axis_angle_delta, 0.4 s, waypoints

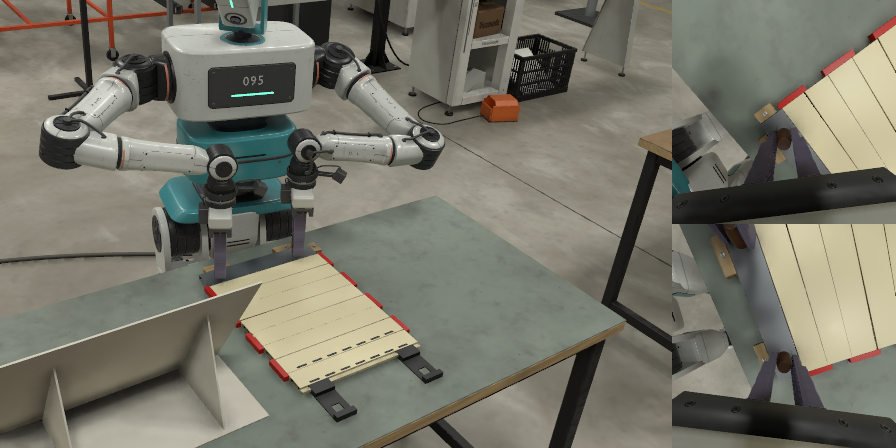R 345 -133 30, 0 0 -100, 96 -29 0, 25. L 308 64 28, 0 0 -100, 96 -30 0, 25. Base. Camera 1732 -557 1006, -77 39 -50, 41 91 8

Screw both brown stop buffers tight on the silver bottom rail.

right position: -0.1 0.1 0.0; rotation: 0.00 0.00 -1.00 9.2; gripper: 0.7
left position: -0.1 0.1 0.0; rotation: 0.00 0.00 -1.00 9.5; gripper: 0.7
base: 0.0 0.0 0.0
